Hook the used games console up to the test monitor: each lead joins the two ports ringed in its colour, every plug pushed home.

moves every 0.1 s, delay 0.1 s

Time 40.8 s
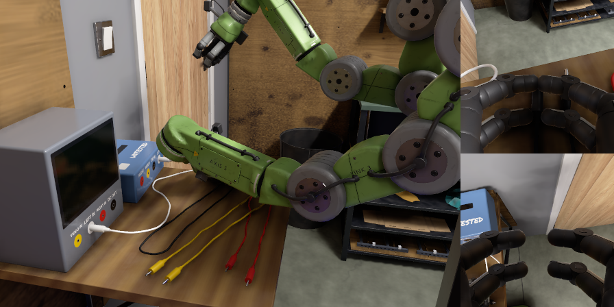C523 R483547532443579520533501594019t518482630i518518631m482518631r482482631e569548491 L500611487538564566587500450000t518506632i518494633m482489630r482512630e540574402

Lt500498498i500505497m500501500r500499500
Lt500493495i500512492m500509496r500491496
Lt500488490i500520485m500516490r500483490
Lt500483486i500525479m500522484r500477484
Lt500484487m500523484
hold
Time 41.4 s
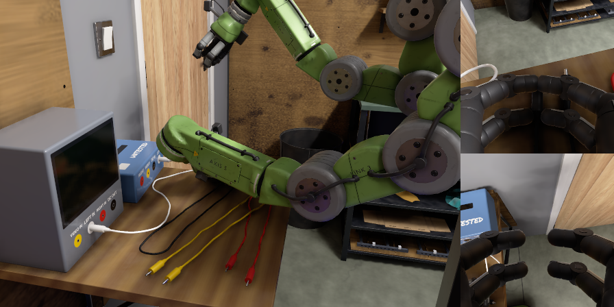C523 R483547532443579520533501594019t518482630i518518631m482518631r482482631e569548491 L500611487538564566587500450000t518505631i518495632m482489630r482512630e540574402

hold
Li500524481
hold
L500493500500497500500
L500485500500494500500
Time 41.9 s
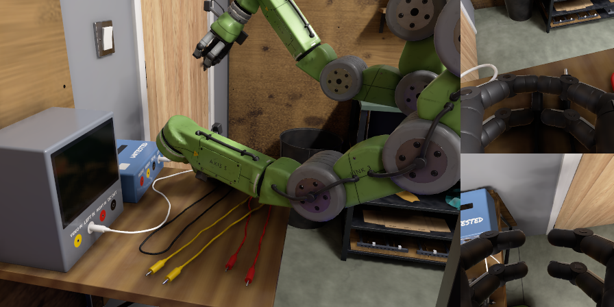C523 R483547532443579520533501594019t518482630i518518631m482518631r482482631e569548491 L500611487538564566587500450000t518505631i518495631m482489630r482512630e540574402

L498478500501490501500m500522484
L496476500501485500500
L493478500501480500500
L491481500501476500500
L490485500501474500500
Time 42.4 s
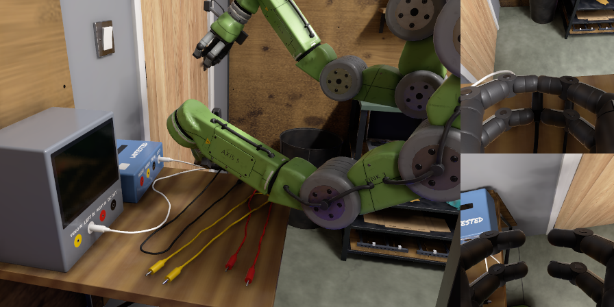C523 R483547532443580520533501594019t518482630i518518631m482518631r482482631e569548491 L497601487521564574596500472000t518505631i518495631m482489630r482512630e546577399

L489490500501474500500
L488494499501474500500
L488495499501474500500
L488497499501474501500
L488498499500474501500
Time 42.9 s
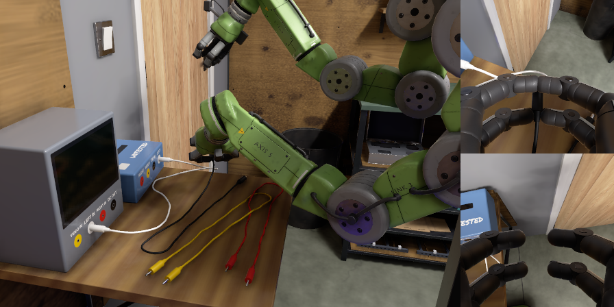C523 R483547532443580520533501594019t518482630i518518631m482518631r482482631e569548491 L489596488484564576598499521000t518505631i518495631m482489630r482512631e557580394

L489499499500473501500
L489500499501473501500
L489501499501474501500
L489503498500474501500
L488504498500473501500
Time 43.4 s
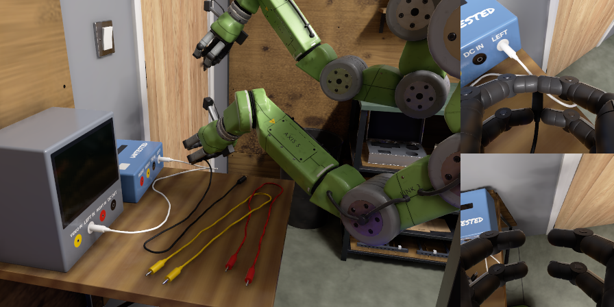C523 R483547532443579520533501594019t518482630i518518631m482518631r482482631e569548491 L481595487449563559576499565000t518505631i518495631m482489630r482512631e562581395

L487505499500473501500
L485507499500474501500
L482508499500474500500
L480508500499477500500
L481508500499482501500
